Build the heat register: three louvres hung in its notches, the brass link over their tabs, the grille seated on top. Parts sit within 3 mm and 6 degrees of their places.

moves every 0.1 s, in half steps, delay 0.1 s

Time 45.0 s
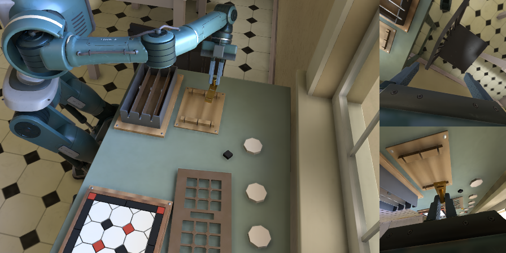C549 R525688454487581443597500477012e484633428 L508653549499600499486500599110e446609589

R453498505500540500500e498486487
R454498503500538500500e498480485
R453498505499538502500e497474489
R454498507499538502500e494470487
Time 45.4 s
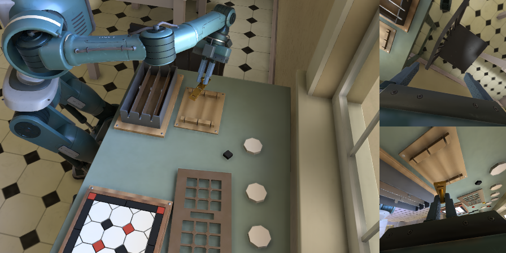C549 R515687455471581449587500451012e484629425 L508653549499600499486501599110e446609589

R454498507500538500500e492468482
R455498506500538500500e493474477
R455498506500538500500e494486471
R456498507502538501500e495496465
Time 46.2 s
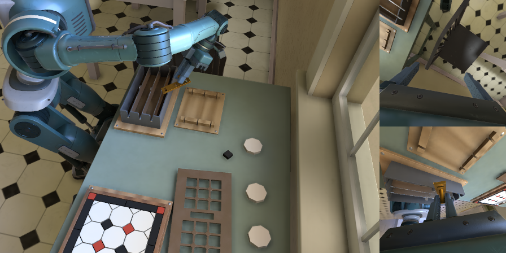C549 R495687458448581473547500412012e481622414 L508653549499600499486501599110e446609589

R456500507500538500500
R458500508500538500500
R458502508499540502500
R458504508499538502500e484506453
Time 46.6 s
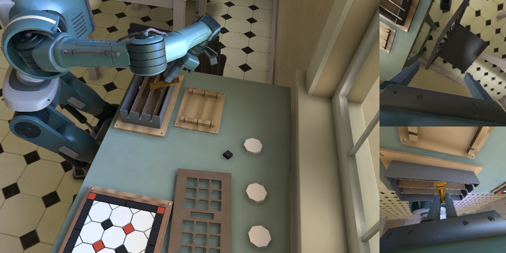C549 R486688460443582488521500402012e478621404 L508653549499600499486501599110e446609589

R463508508500534500500
R468514507502530501500
R479518504501520503500
R489520503499510502500
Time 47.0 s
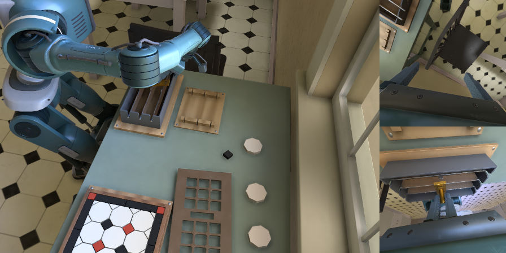C549 R478690461442581503495500400012e475623396 L508653549499600499486501599110e446609589

R497512501
hold
R500500500
hold
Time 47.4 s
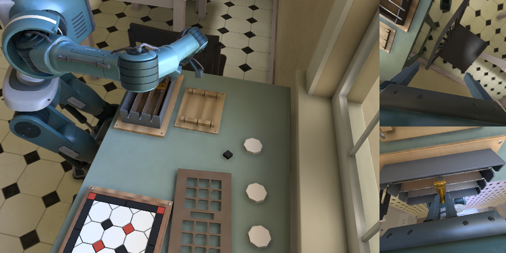C549 R477693461442581506490500400013e475624395 L508653549499600499486501599110e446609589

hold
hold
R500500500501500503500
R501500498503500511500
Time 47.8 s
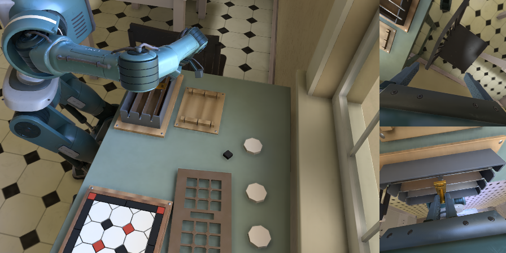C549 R476693461442581506490500400012e475624395 L508653549499600499486501599110e446609589

R501502498502500515500
R499504497501498517500
R499504497500498516500
R499502497502500513500
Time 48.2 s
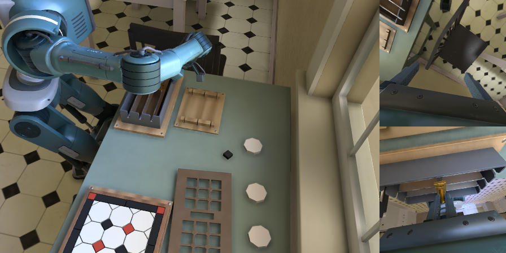C549 R476694461434575506491500400013e476627396 L508653549499600499486500599110e446609589

R499502497500500507500
R500504500
R500506500
R500508500
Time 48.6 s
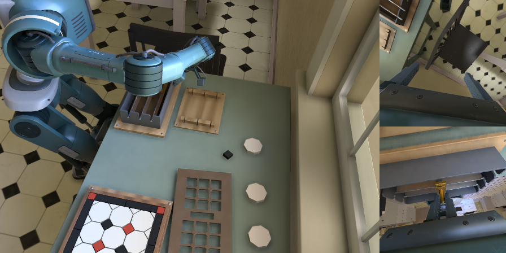C549 R476694461430571506491500400013e477629397 L508653549499600499486500599110e446609589

R500508500
R500510500
R500510500
R500510500
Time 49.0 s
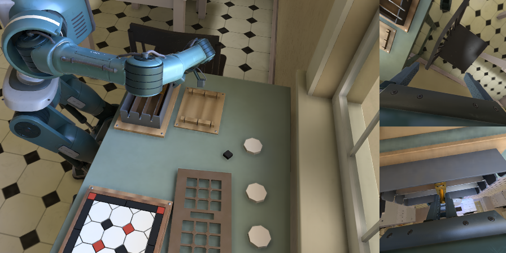C549 R476696461430571506491500400013e477630397 L508653549499600499486500599110e446609589

R500508500499500497500
R500500500500500500500
R500500500500500500500
hold
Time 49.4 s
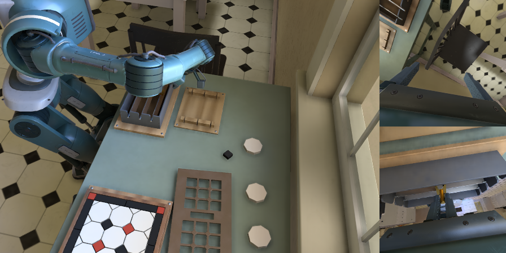C549 R476697461430571506491500400013e477631397 L508653549500600499486501599110e446609589

hold
hold
hold
hold
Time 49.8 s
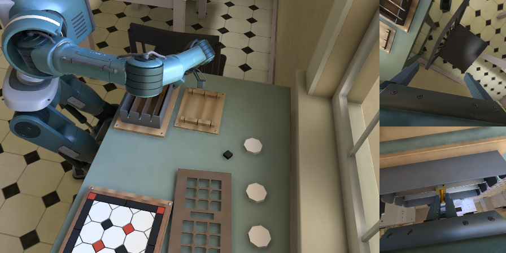C549 R476697461430571506491500400012e477631397 L508653549499600499486501599110e446609589

hold
R499500502499500495500
R499500502497500489500
R497502501498500487500
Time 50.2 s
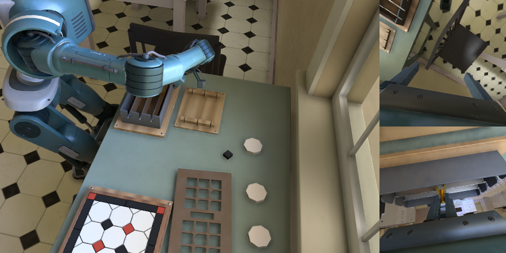C549 R476697461431572506491500400013e477630397 L508653549499600499486500599110e446609589

R498504499498500487500
R498502499498500487500
R500500500498500487500
R499502502497500489500
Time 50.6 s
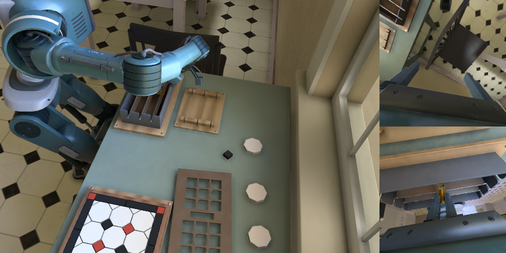C549 R476698461438578504492499400013e476628396 L508653549499600499486501599110e446609589

hold
R500500500499500497500
hold
hold
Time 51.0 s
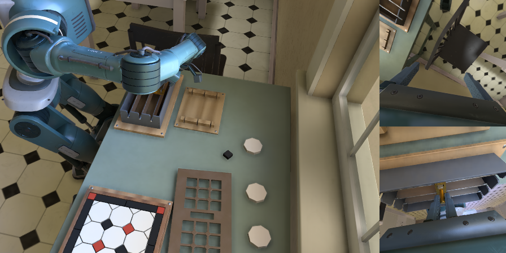C549 R476698461442582504492498400013e476627395 L508653549499600499486501599110e446609589

hold
R500500500498500499512
hold
hold
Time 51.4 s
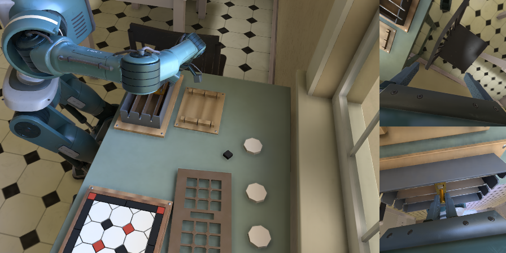C549 R476698461443582503491498400017e476626395 L508653549499600499486500599110e446609589

hold
hold
hold
R498486499
R499472497
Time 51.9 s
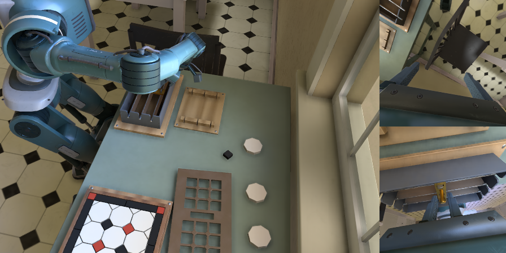C549 R476698461443582503491498400025e476626396 L508653549499600499486501599110e446609589

R504456486501500498500
R512452468500500496530
R523464437501500491500
R530484411500500488500
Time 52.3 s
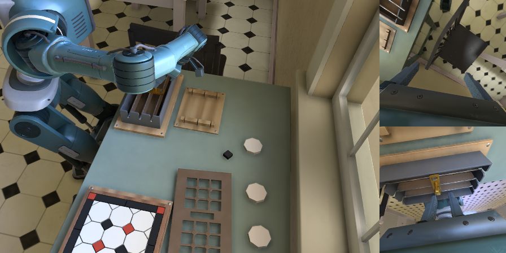C549 R478689456445583503491498400033e473623392 L508653549499600499486501599110e446609589

R536496396498500487500e455496438
R537502394498500487500e453498442
R539504395499498486500
R538506392499498486500
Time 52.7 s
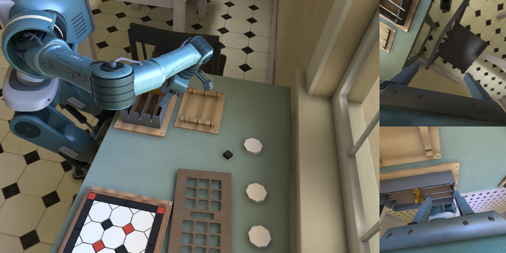C549 R485688434453588503491499400055e464622379 L508653549499600499486501599110e446609589

R538506392498500485500
R538504392498500485500
R540504394499500486500
R540504394499500486500e465510472
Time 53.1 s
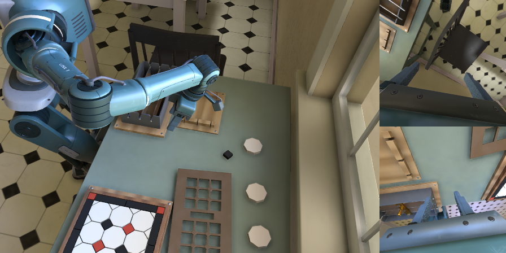C549 R494689411463593502491499400055e454625368 L508653549499600499486501599110e446609589

R540504394498500485500e468508476
R540504394498500485500e472508481
R540504394498500485500e479510485
R540504394499500483500e479504488
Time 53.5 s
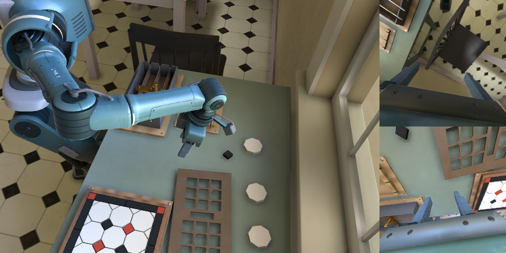C549 R502690388473596502491499400055e447627363 L508653549499600499486501599110e446609589

R539504395500498484500e488504493
R540504394499500486500
R541510396498500485500
R538520404498500485500
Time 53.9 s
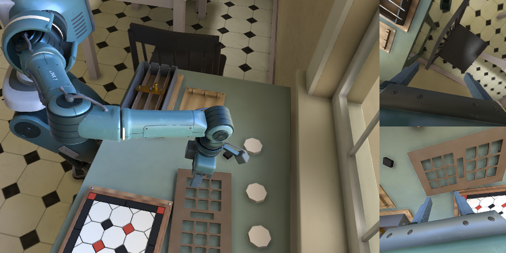C549 R510691365483599502491500400055e444628361 L508653549499600499486501599110e446609589

R531542425497500489500
R521562452498500492500
R512558477
R504540493
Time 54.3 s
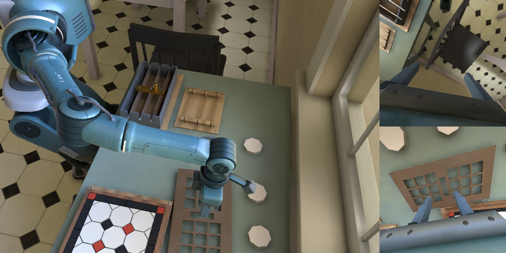C549 R516701351490600501491500400055e447631363 L508653549499600499486501599110e446609589

R502520501
hold
hold
hold
hold
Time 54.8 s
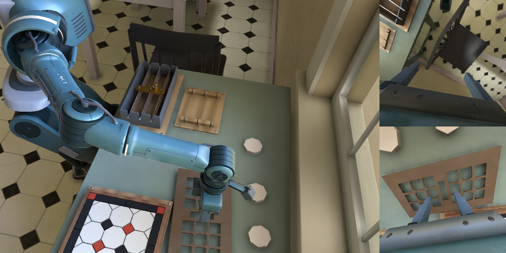C549 R516704351491600501491500400055e448633363 L508653549499600499486501599110e446609589

R498510499499500502500
R497524498
R497538498499500502500
R498544496499500502500
R499540497
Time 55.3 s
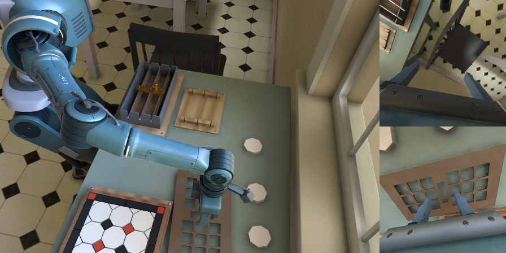C549 R515709350490599500491499400055e449635363 L508653549499600499486501599110e446609589

R500530500
R502516501
hold
R500500500
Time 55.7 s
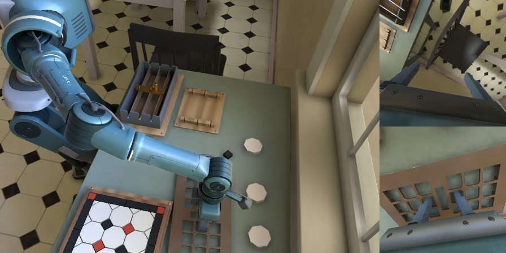C549 R515715350489599500491499400055e451637364 L508653549499600499486501599110e446609589

R498498499500500500460
R498500499500500500460
R500500500500500500460
R500500500500500500460
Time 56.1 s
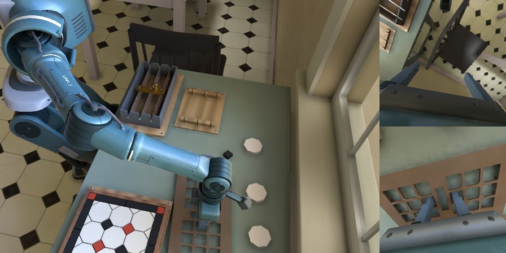C549 R515716350489599500491499400041e451637364 L508653549499600499486501599110e446609589

R500500500500500500464
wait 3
R500486500
R500470500
R502436501
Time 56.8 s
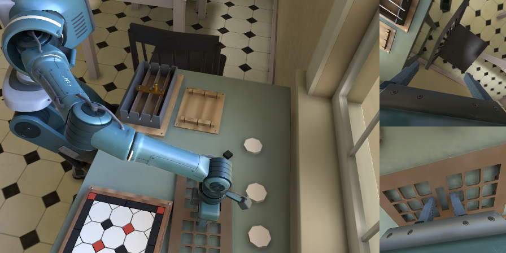C549 R515715350489599500491499400036e450637364 L508653549499600499486500599110e446609589

R501406505e485464494
R498386515
R490392529
R481420556501502498500
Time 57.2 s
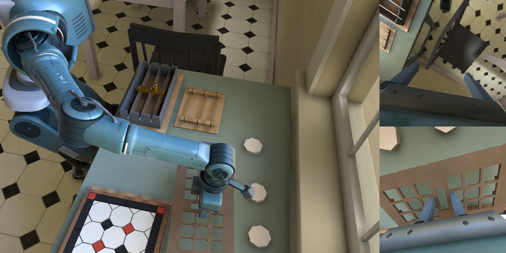C549 R515700351489599499491498400036e447631362 L508653549499600500486500599110e446609589

R469452579
R463474597501502498500
R462486603
R462490608502502501500
